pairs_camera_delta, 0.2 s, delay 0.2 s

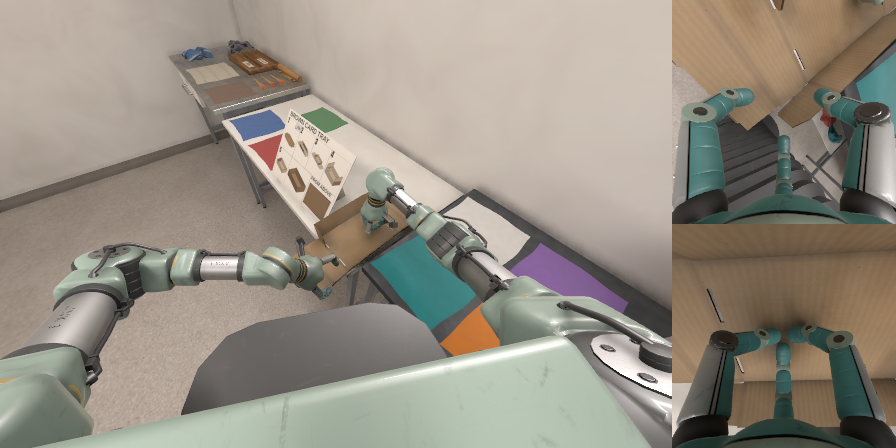R 133 15 862, -1 61 80, -99 9 -7, 10, tips 0 -13 141, 12 6 142, -12 6 142. L -33 156 689, 41 25 88, 66 -74 -10, 76, tips 0 46 147, 40 -23 146, -40 -23 147. Base. Head -10 52. Camera 1502, 0 -61 -79

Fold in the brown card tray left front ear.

R: position x=+1 y=+12 z=+9 rotation rx=-0.7 ry=+0.0 rz=+0.0 grip=+17 thumb thumb_x=+0 thumb_y=-10 thumb_z=+5 index index_x=+7 index_y=+5 index_z=+4 middle middle_x=-6 middle_y=+4 middle_z=+4 | L: position x=+32 y=+12 z=-7 rotation rx=-0.2 ry=+0.0 rz=+0.1 grip=+1 index index_x=+0 index_y=+0 index_z=+0 middle middle_x=+0 middle_y=+0 middle_z=+0 | base forward=+0 left=+0 turn_left=+0.0
